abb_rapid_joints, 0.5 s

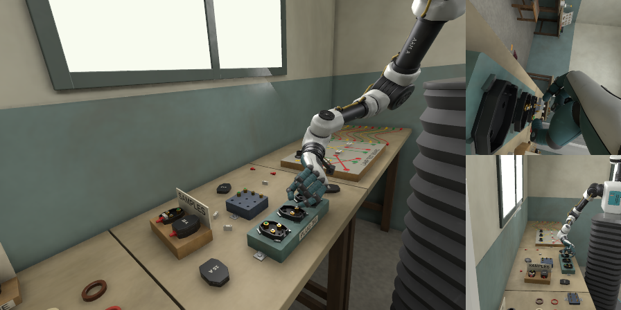R joints -24 35 110 93 -37 -133, 366 -241 76, 82 8 -57, -3 99 10, 21, tips 18 23 115, 16 74 119, 6 43 74, -10 40 66, -21 39 60. Torso joints 455. Base. Camera 639 215 375, -25 -92 -30, -95 28 -9
MoveAbsJ [-24.3,35.0,110.0,92.7,-36.9,-133.4], vmax, fine, tool0;
g_MoveTo 20.6;
Set_thumb [18.2,23.0,115.1];
Set_index [15.7,74.0,119.1];
Set_middle [6.1,43.2,73.9];
Set_ring [-9.8,40.0,66.0];
Set_little [-21.4,39.0,59.6];
Set_torso [455.3];
Set_base [0.0,0.0,0.0];

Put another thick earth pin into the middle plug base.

g_MoveTo 69.4;
Set_thumb [14.5,-12.5,123.1];
Set_index [15.6,105.3,123.4];
Set_middle [6.1,43.3,73.2];
Set_ring [-9.8,40.1,66.1];
Set_little [-20.6,38.9,59.0];
Set_base [0.0,0.2,0.0];
